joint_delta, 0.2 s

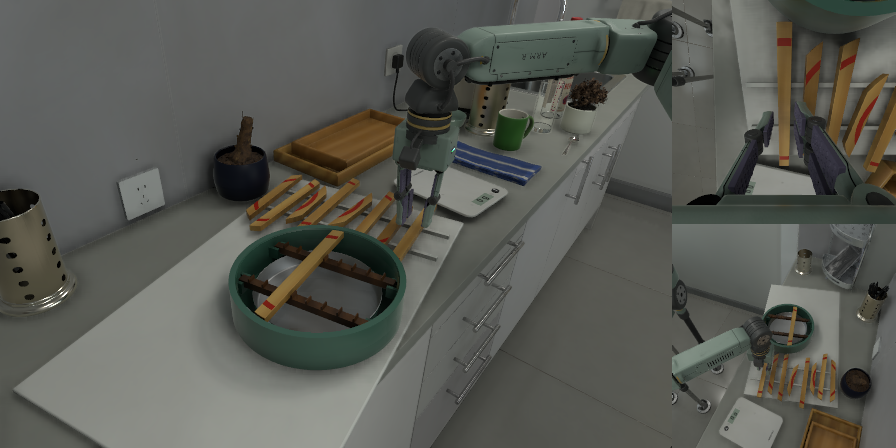R joints 83 98 -87 125 -82 88 -48, 596 -130 61, 0 0 -100, 100 2 0, 26. Torso joints 586. Base. Camera 402 524 467, 39 -74 -54, -88 -48 2

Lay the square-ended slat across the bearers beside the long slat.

R499490480503480489502500 B500500500
